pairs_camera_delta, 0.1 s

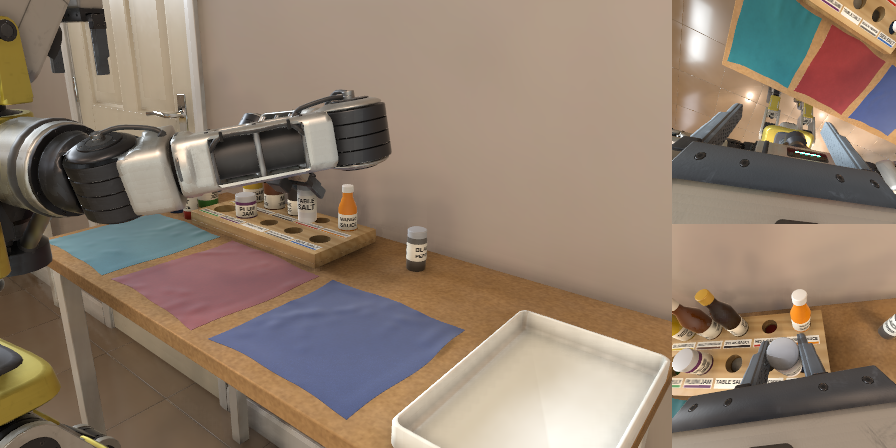R -52 -68 1087, 42 39 82, 84 17 -51, 37. L -446 -273 939, 1 94 33, 87 16 -47, 110. Base. Camera 426, 0 -94 -33

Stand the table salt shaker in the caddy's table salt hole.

R: position x=-32 y=-11 z=+33 rotation rx=+0.5 ry=-3.8 rz=-1.3 grip=-10 | L: position x=+0 y=+0 z=+0 | base forward=+0 left=+0 turn_left=+0.0
